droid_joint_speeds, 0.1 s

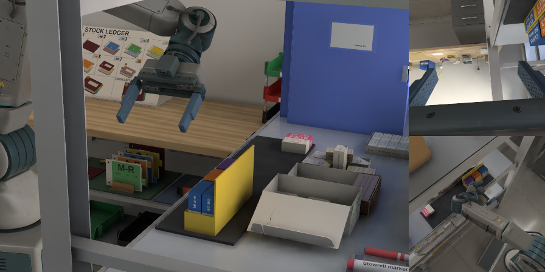R joints 20 7 16 105 -55 88 114, 430 -210 138, -22 -79 -57, 96 -27 0, 110. Torso joints 552. Base. Camera 663 -1321 498, -12 94 -33, 99 13 2

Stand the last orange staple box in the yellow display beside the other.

done
